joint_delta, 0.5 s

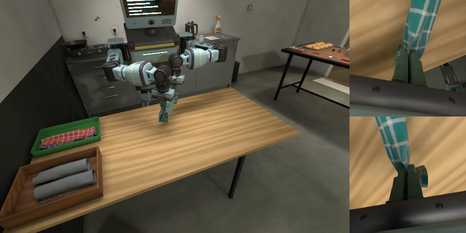R joints 113 10 -84 65 -91 99 -90, 573 -50 169, -8 -4 -100, 56 83 -7, 3. L joints 116 27 -89 114 -88 86 54, 415 56 168, 0 -9 -100, -54 -84 8, 3. Torso joints 425. Base. Camera 1347 -189 681, -78 20 -59, 28 96 -4

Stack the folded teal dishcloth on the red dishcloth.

R500502500503500500500497 L501499500500501501502497 B546447357
